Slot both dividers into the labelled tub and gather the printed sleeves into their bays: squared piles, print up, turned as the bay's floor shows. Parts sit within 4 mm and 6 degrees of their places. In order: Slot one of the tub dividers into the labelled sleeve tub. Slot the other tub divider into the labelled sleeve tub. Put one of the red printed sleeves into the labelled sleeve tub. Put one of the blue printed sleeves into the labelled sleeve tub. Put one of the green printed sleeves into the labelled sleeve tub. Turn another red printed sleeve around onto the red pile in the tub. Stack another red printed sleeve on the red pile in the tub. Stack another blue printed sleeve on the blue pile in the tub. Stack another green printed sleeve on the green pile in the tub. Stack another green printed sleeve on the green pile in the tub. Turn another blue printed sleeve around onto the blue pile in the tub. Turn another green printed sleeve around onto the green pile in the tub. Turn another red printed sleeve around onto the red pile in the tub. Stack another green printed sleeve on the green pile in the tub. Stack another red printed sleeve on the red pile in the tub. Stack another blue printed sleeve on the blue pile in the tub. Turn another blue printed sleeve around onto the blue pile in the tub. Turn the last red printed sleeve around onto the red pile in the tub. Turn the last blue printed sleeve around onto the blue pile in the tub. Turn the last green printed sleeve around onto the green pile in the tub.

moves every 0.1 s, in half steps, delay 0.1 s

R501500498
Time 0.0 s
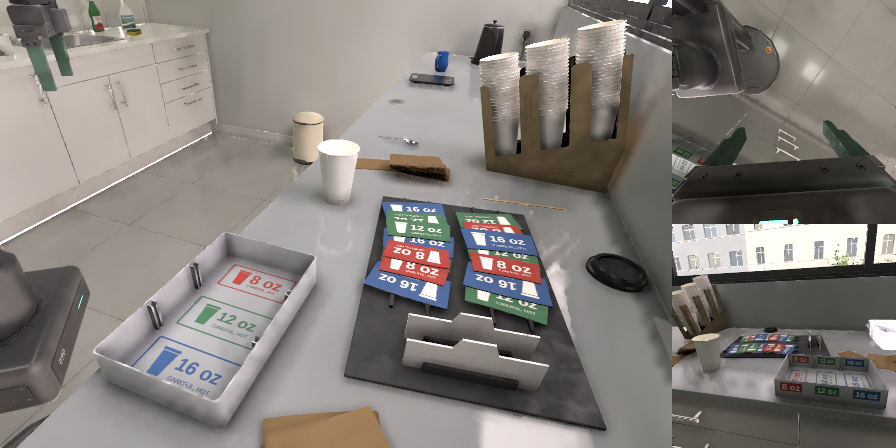C534 R368549445500600500470500595110e361471354

B501502498
B505508492
B509517484
B514526476
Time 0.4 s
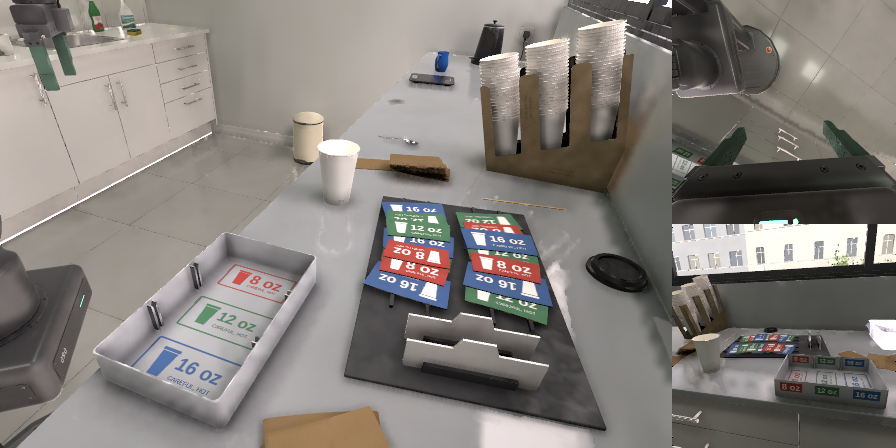C534 R369549445500600500471500596110e362471356

B519533469
B523539463
B526545457
B529550453
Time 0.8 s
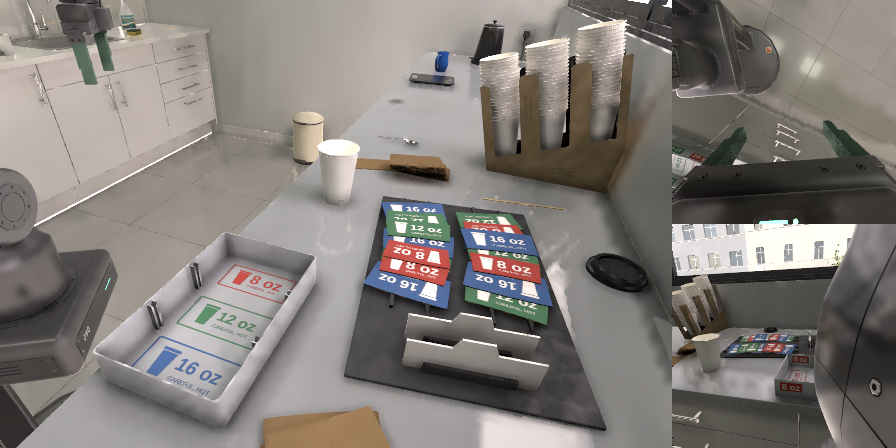C534 R383549461500600500482500598110e365471370

B532554449
B534556446
B535557444
B535557444
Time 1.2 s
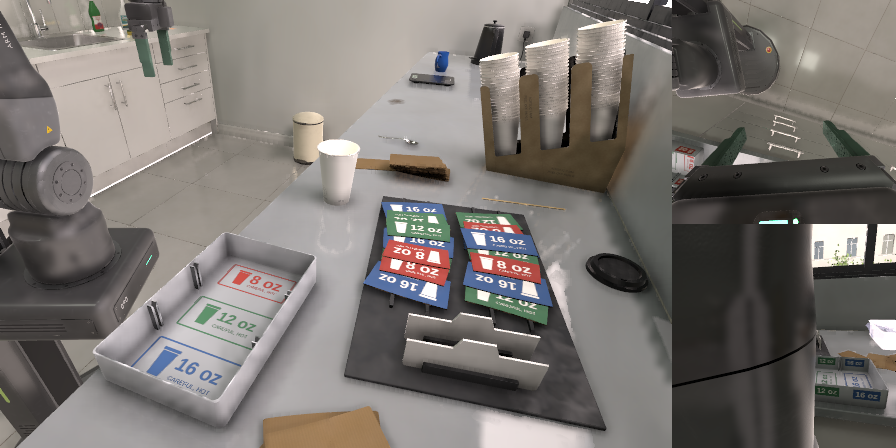C534 R406549481500600500497500600110e374471393

B534557445
B533555447
B531552450
B529548454
